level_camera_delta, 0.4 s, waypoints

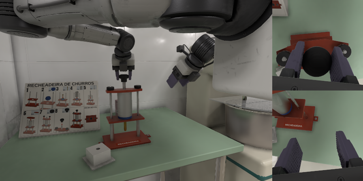R 168 68 646, -39 70 59, 83 0 55, 60. L -58 44 734, -4 84 55, 100 0 7, 45. Base. Camera 1174, 0 15 99, 100 1 0

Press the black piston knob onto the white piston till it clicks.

R501501500 L500500500498500501511 B500500500
